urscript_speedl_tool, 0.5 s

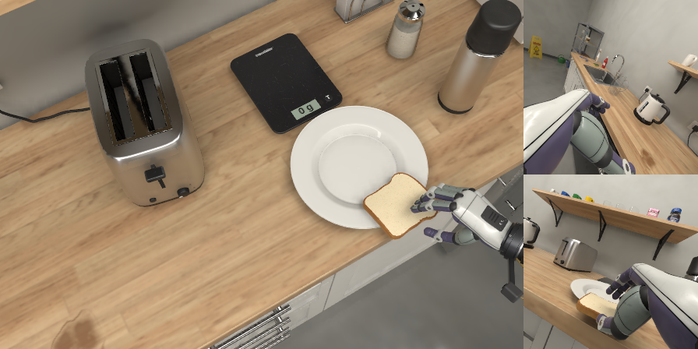R 252 890 321, -65 72 23, -45 -61 65, 38, tips 15 21 122, 21 74 123, 4 74 123, -12 75 119, -28 76 107. L -236 684 -216, -28 44 85, 95 -1 32, 93, tips 15 10 122, 21 -103 119, 4 -105 123, -13 -106 119, -28 -101 98. Camera 1864, -4 91 42, 100 5 0

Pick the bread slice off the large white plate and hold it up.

speedl(in_tool([-0.021, -0.050, 0.016, -0.47, -0.25, -0.29]), a=5) # right
rq_move(152) # right
set_thumb([0.000, 0.000, 0.000]) # right
set_index([0.000, 0.000, 0.000]) # right
set_middle([0.000, 0.000, 0.000]) # right
set_ring([0.000, 0.000, 0.000]) # right
set_little([0.000, -0.001, 0.000]) # right
speedl(in_tool([0.000, 0.000, 0.000, 0.00, 0.00, 0.00]), a=5) # left
rq_move(0) # left
set_thumb([0.000, 0.000, 0.000]) # left
set_index([0.000, 0.000, 0.000]) # left
set_middle([0.000, 0.000, 0.000]) # left
set_ring([0.000, 0.000, 0.000]) # left
set_little([0.000, 0.000, 0.000]) # left
